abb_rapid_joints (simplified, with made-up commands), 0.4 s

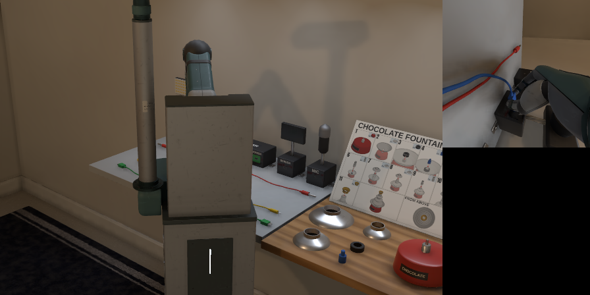R joints 0 51 105 -35 -61, 708 -18 38, 54 -52 -66, 71 70 2, 5, tips 15 33 124, 15 63 125, 6 44 67. Torso joints 602. Base. Camera -1645 134 946, 92 -10 -37, -10 -99 1
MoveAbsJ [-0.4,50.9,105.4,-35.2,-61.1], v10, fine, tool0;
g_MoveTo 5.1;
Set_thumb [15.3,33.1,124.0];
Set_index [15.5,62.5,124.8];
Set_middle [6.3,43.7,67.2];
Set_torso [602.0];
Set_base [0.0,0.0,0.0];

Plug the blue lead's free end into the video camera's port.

MoveAbsJ [0.4,51.4,103.9,-34.2,-61.3], v20, fine, tool0;
g_MoveTo 0.0;
Set_thumb [18.4,63.2,111.0];
Set_index [20.3,33.4,111.8];
Set_middle [6.4,44.8,63.2];
Set_base [-0.1,0.0,0.0];
